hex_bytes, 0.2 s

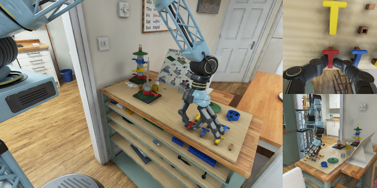R 237 432 496, -8 98 -20, 72 -8 -69, 7, tips 0 -15 176, 30 124 157, 0 15 176, -30 124 157. Camera 471, 0 48 88, 100 -1 0

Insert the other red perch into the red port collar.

7FC8007D7800800800FFF800800800800800800800800800800800800
